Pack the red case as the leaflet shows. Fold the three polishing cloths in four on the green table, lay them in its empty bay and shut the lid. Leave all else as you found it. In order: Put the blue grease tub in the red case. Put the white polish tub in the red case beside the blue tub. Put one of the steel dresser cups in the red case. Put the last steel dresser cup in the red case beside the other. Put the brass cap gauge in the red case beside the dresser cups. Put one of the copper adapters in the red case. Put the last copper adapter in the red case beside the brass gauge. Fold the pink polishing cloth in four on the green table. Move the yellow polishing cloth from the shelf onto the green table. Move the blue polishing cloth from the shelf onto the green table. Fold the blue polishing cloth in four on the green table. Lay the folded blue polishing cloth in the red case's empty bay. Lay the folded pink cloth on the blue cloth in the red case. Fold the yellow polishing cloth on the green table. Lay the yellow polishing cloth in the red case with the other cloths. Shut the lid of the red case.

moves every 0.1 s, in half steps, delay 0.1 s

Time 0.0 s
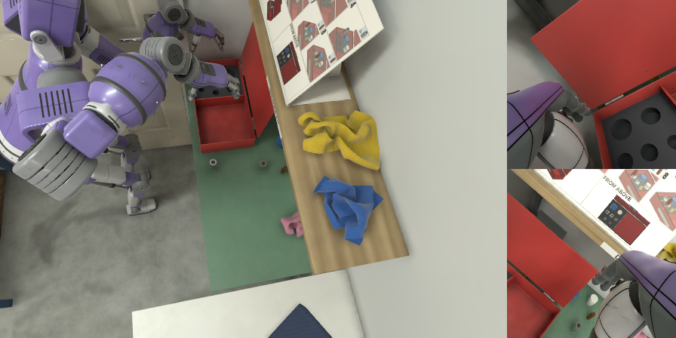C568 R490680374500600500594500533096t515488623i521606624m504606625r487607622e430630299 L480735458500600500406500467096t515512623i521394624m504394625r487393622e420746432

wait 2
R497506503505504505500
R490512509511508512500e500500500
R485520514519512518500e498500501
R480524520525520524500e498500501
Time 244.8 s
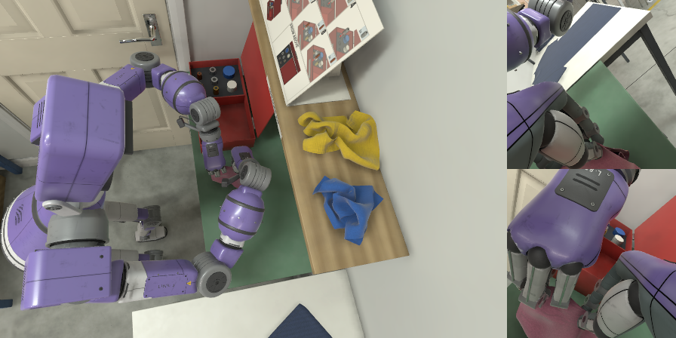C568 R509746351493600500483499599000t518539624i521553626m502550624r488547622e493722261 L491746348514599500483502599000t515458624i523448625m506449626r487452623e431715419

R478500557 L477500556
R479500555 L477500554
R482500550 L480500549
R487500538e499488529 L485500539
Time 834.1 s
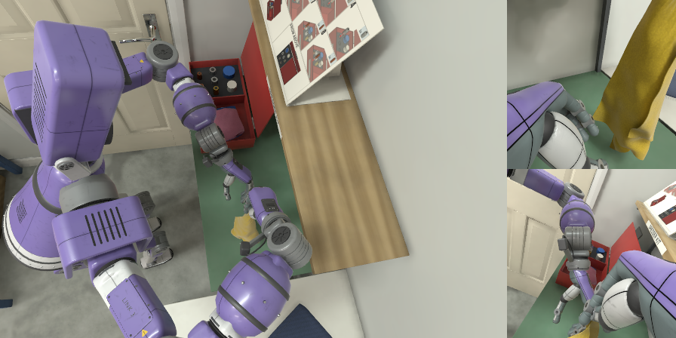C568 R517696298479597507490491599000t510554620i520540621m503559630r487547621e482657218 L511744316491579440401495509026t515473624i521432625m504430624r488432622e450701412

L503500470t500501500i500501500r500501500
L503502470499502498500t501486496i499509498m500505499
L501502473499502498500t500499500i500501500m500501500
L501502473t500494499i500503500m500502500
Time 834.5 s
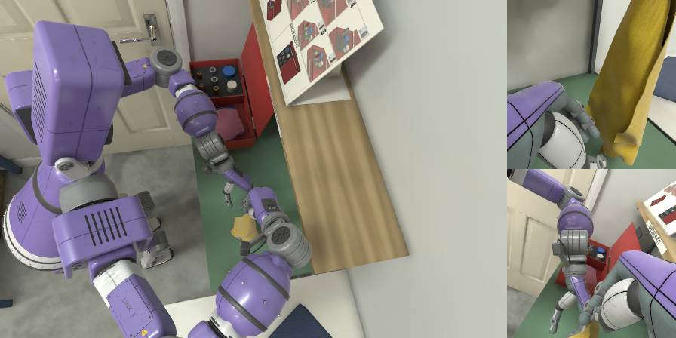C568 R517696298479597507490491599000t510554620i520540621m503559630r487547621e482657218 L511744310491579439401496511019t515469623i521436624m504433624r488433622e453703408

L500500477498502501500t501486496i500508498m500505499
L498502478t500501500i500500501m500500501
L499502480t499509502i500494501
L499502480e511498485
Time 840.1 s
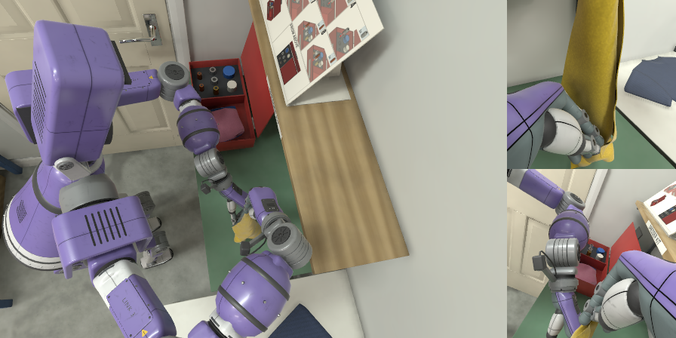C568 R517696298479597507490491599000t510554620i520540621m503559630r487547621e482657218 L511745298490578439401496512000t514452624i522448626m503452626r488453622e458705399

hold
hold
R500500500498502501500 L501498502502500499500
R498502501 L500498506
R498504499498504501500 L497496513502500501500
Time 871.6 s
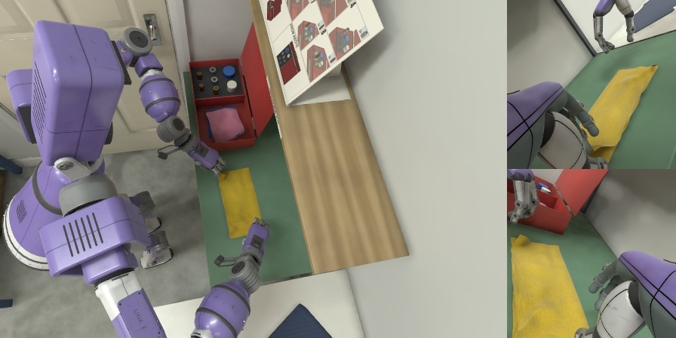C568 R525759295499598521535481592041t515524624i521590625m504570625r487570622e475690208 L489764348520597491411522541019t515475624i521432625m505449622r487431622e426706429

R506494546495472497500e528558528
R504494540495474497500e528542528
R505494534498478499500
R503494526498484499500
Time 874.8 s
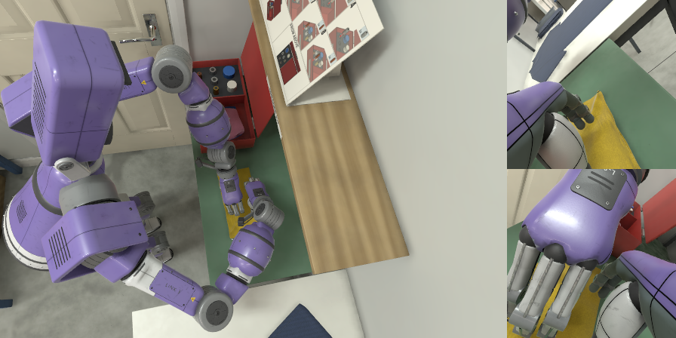C568 R525770325500600502479498598075t515502624i521591625m504592625r487592622e495720239 L508770322515599501478502598074t515498624i521409625m504409626r487408622e467664377

R499524502 L501524498500502500500
R500518500 L500518500
R500512500 L500512500
R500506500 L500506500
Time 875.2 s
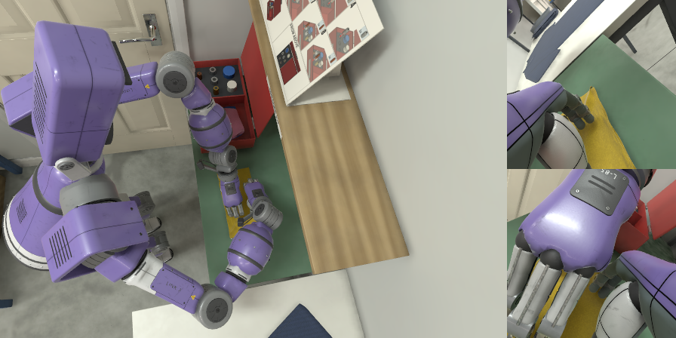C568 R525774325500600502479498598075t515502624i521591625m504592625r487592622e494721239 L508774322515599501479502598074t515498624i521409625m504409626r487408622e468668377

hold
hold
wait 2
R500502500e498500501 L500502500e498506509
R500504500e502494501 L500504500e499510511
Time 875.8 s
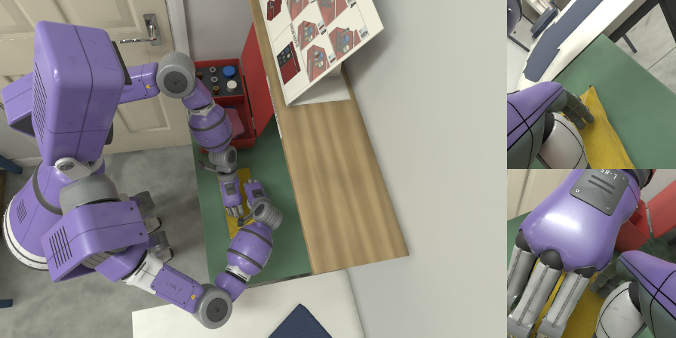C568 R525774325500600502479498598075t515502624i521591625m504592625r487592622e494721240 L508775322515599501479502598074t515498624i521409625m504409626r487408622e468669378

R500506500 L500506500
R500508500 L500506500501500498500
R500508500 L500506500
R500508500 L500508500
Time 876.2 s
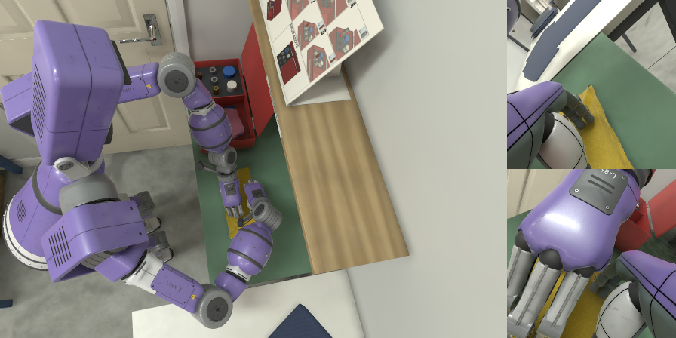C568 R525776325500600502479498598075t515502624i521591625m504592625r487592622e494721240 L508776322516599502479502598074t515498624i521409625m504409626r487408622e468671379

R500506500498500501500 L502508499
R500506500 L500506500e501510504
R500500500500500500500 L500500500
hold
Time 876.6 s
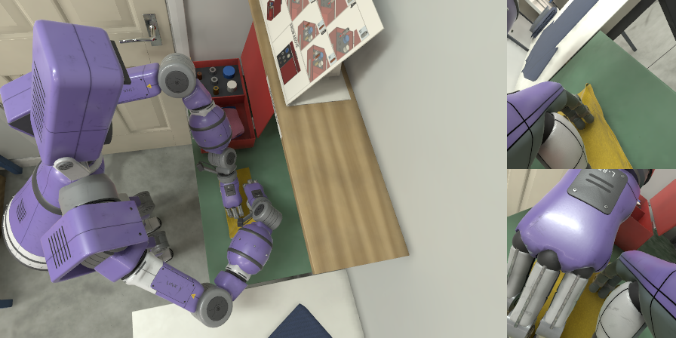C568 R525777326500600501479499598075t515501624i521591625m504592625r487592622e495721240 L508777322516599502479502598075t515498624i521408625m504409626r487408622e468672380

hold
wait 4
R500504500 L500504500
R501506502
R500510500 L501506502
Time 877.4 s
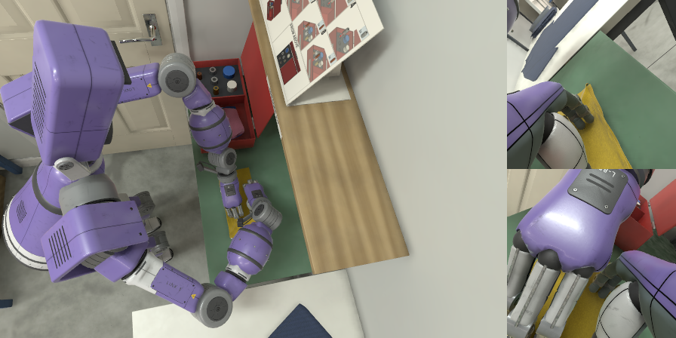C568 R525777326500600501479499598075t515501624i521591625m504592625r487592622e495721240 L508777322516599502479502598075t515498624i521409625m504409626r487408622e468672380

Rt500501500
Rt500502500
hold
R500508500
Rt500502500
hold
Rt500503500
Rt500507500i500496500m500496500r501497500 Lt500496500i500504500m500504500r500503500
Rt500508500i500495500m500495500r501496500 Lt500495500i500505500m500505500r500504500
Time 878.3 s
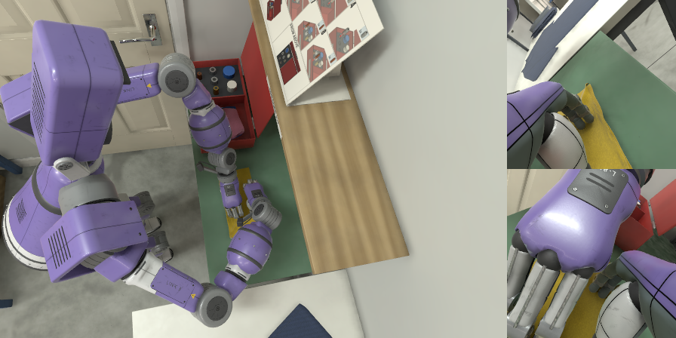C568 R525777326500600501479499598072t515502624i521589625m504590625r488590622e495722240 L508777322516599502479502598072t515497624i521409625m504411626r487409622e468672380

Ri500495500m500495500r500496500 Lt500495500i500506500m500505500
Rt500508501i500495500m500495500r500496500 Lt500495500i500506500m500505500r500504500
Rt500508501i500495500m500495500r500495500 Lt501495500i500506500m500505500r500504500
Ri500495500m500495500r500495500 L500508500t501495500i500506500m500505499r500504500
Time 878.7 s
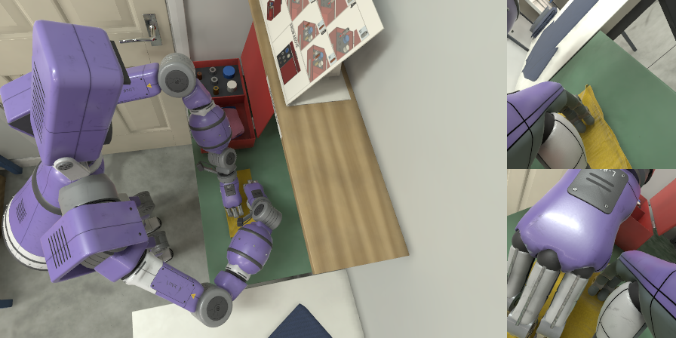C568 R525777326500600501479499598062t515506624i521583625m504584625r488584622e495721240 L508777322516599502479502598063t514494624i521414625m504417626r487415622e468672380

Rt500506500i500495500m500495500r500495500 Lt501494500i500506500m500505499r500505500
R500508500i500495500m500495500r500495500 Li500506500m500505500r500505500
Rt501505500i500495500m500495500r500495500 L501506502t501494500m500504500r500505500
Rt501506500i500495500m500495500r500495500 Lt501494500i501506500m500504500r500505500
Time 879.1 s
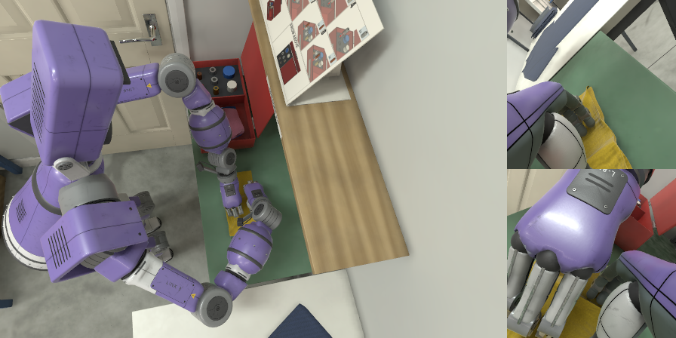C568 R525777326500600501479499598053t515509624i521577625m504578625r488578622e495721240 L508777322516599502479502598054t514490624i520418625m504423625r487421622e468672380

Ri500495500m500496500r500495500 L501508502t501494500m500504500r500505500
Rt500506500i500495500m500496500r500495500 Lt501494500i500505500m500504500r500506500
Rt500506500i500495500m500496500r500495500 Li500505500m500504500r500506500
Rt500506500i500495500m500496500r500494500 Lt501495500m500504500r500506499
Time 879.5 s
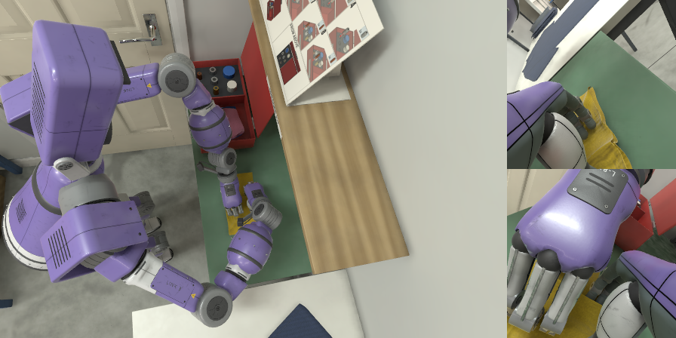C568 R525777326500600501479499598045t514512624i521571625m504573625r488571622e495721240 L508777322516599501479502598046t514486624i521421625m504428625r487428622e468672380

Rt501506500i500495500m500496500r500494500 L501506502t501495500i500504500m500504500r500506500
Rt501506500i500495500m500496500r500494500 Lt501495500i500504500m500504500r500506500
Rt501506500i500495500m500496500r500494500 L500508500t500495500i500504500m500504500r500505500
Rt500506500i500495500m500496500r500494500 Lt500495500m500504500r500506500
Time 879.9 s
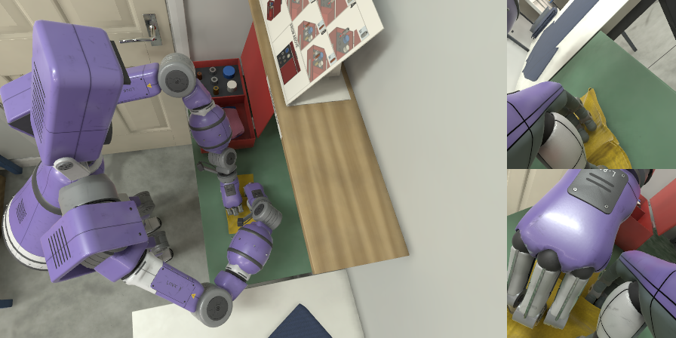C568 R525777326500600501479499598036t515516624i521566625m504568625r488565622e495721240 L509777322516599501479502598040t514483624i520424625m504433625r487435622e468672380

Rt500506500i500495500m500496500r500494500 Lt501495500i501504500m500504500r500506500
Ri500494500m500496501r500494500 Lt501495500m500504500r500505500
Rt501506500i500494499m500496500r500494500 Lt501495500m500504500r500506500
Rt501506500i500493499m500495500r500494500 Lt501495500i500503500m500504500r500506500
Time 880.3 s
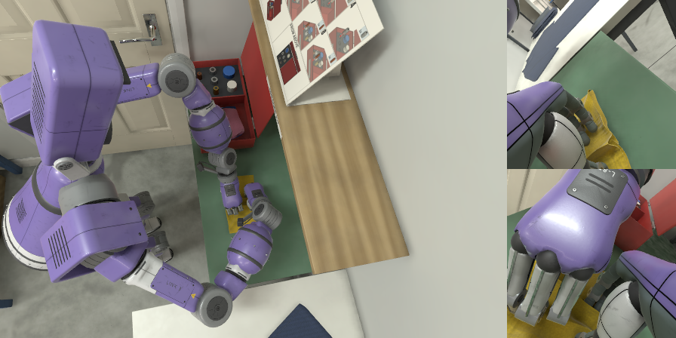C568 R525777326500600501479499598026t515520624i521560625m504562625r488556622e495721240 L509777322516599501479502598032t514479624i521426625m504438625r487443622e468672380

R499508498t500506500i500494500m500495500r500494500 L499506502t501495500m500504500r500506500
Rt500506500m500495500r500494499 Lt501494500i500503501m500504500r500506500
Rt500506500i500495500m500495500r500494499 L501508502t501494500i500503501m500505500r500506500
Rt500506500i500493499m500495500 Lt501494500i500504500m500505500r500506499
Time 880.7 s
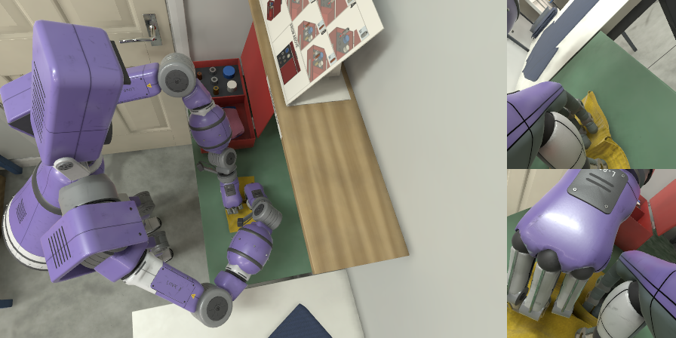C568 R525777326500600501479499598014t515526624i521554626m504556625r488548621e495721240 L509776322516599501479502598023t515474625i521429626m504443625r487450622e468672380

Rt500506500i500493499m500495500 Lt500494500i500505500m500505500
Rt500507500i500494499m500495500 Lt500493500i500505500m500505500
Rt500507500m500495500 L499508502t501493500i500505500m500505500
Rt500503500i500496499m500494500 Lt501492500i500506500m500506500
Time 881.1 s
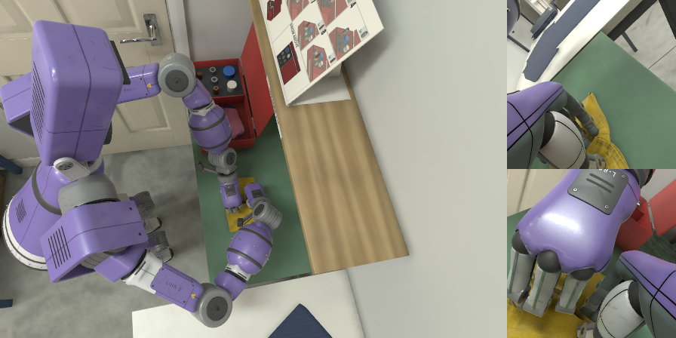C568 R525776326500600502479498598007t515529625i521550626m504551626r488547621e495721240 L508776322516599501479502598014t514469625i521433625m504448626r487452621e468672380

Rt500507499m500498499 Lt501492500i500505500m500506500
Rt502524493i498487495m500495497 Lt501491499i500505500m500505499
Rt504538484i497479490m501491494 L501508502t501496499i501506500m500502499
R500508500t506543478i497475486m501488493 Li501506499
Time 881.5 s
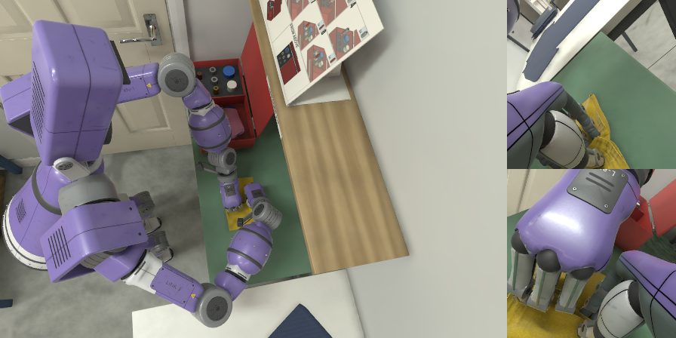C568 R525776326500600502479498598002t514532625i520549625m504549625r488547621e495721240 L508776322516599501479502598008t513467626i521438626m504450627r487452621e468672380

Rt506542478 Li500507499
L499508504t502491498i500504499m500503498
Lt503475492i499511496m501507496r500499500
Lt505462483i499519492m501512494
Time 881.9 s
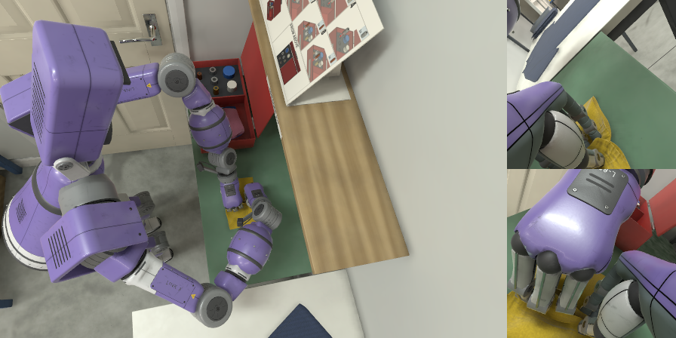C568 R525776326500600502479498598001t515534624i522550625m507549625r488547621e495721240 L508776322516599501479502598002t514463625i521444625m504449626r487452621e468671380

Lt507457477i499523489m501515492
Li499518491
Lr500501500
L498508501
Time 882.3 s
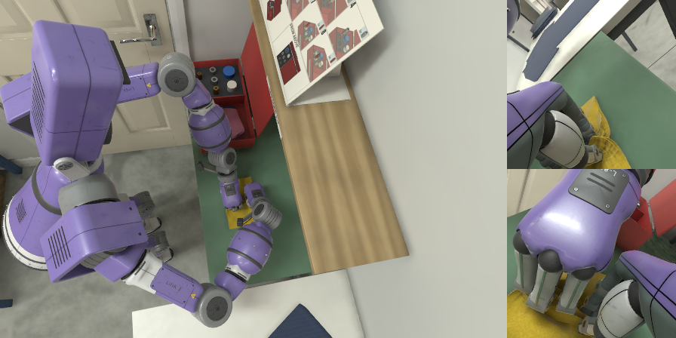C568 R525776326500600502479498598001t515534624i522550625m507549625r488547621e495721240 L509776322517599502479502598000t514462625i518447623m505448627r487452621e468671380

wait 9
L498506501
hold
L500508500
hold
R501508498
hold
hold
hold
hold
hold
hold
hold
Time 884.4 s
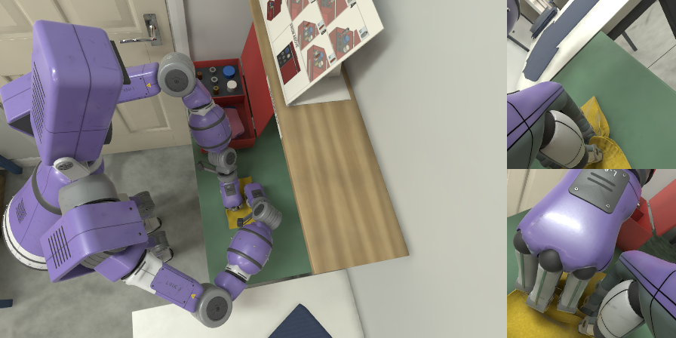C568 R525776326500600502479498598000t515534624i522550625m507549625r488547621e495721240 L509776322516599502479502598000t514462625i518447623m505448627r487453621e468671380

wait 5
R502504499t505539480i496475487 L498504501t506462479i502516493
R501498498499500498500t504537482i496477488m498489494 L498498501t506464481i502514493m500515492
R499488498t504535484i497478489m498490495 L499488498500500500500t505466483i503513494m500514493
R499478496t503534485 L499478496t505467484
R499470496501500498500t503533485i497480490 L497472497499500498500t505468484i501512494m501513493
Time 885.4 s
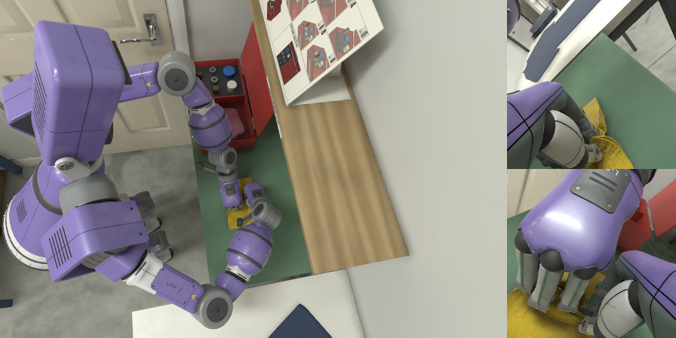C568 R525774325501600501480499598000t515534625i521550625m502548625r488547621e495720239 L509773322517599502479502598000t515462625i522447624m504448627r487453621e467668380

R499468496501500496500 L497470497t504469485i498512495e494480508
R501466496t504533486 L499468496499502498500i498511495e492480510
R502466493499500496500 L499466496499502498500
R501464489497500495500 L499464490497500497500t502470486
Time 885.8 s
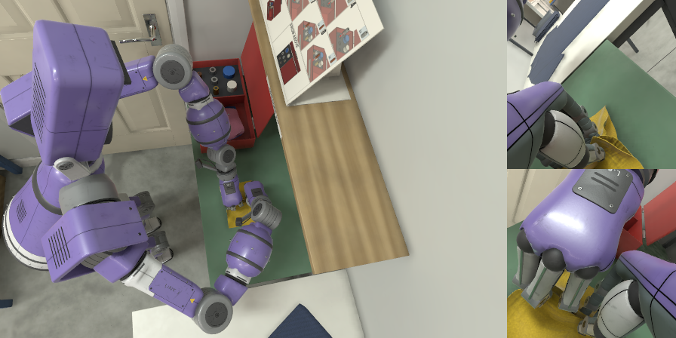C568 R525767324503600502480499598000t515534625i521550626m502548625r488547621e495717236 L508767321518598501480502598000t517462625i521447624m509448627r487453621e466664381

R502458485495500495500i498480491 L500460485495500495500
R501456481492500494500 L500458484492500494500
R503454481490502492500m503491496 L501456481492500492500
R505456478490502492500t503532486 L501456479490502492500
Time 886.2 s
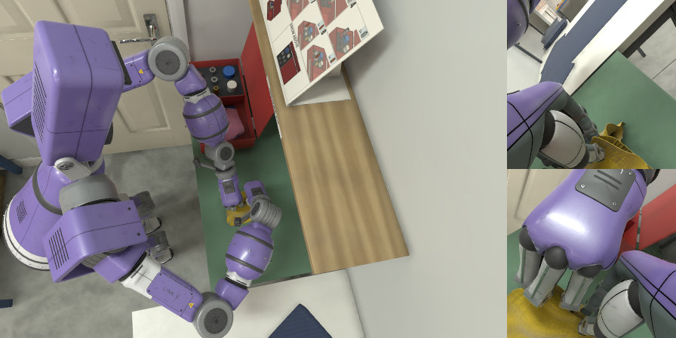C568 R525756320509599495481507598000t515534625i520550625m505548626r488547621e496712234 L509756317524597496480509598000t517462625i521447624m509448627r487453621e464660385

R504458476490500494500 L500458477490502494500
R503462472490500494500 L502466475490500494500
R504470468490500494500 L502474468490500494500
R504484462488500495500 L504484462488500495500
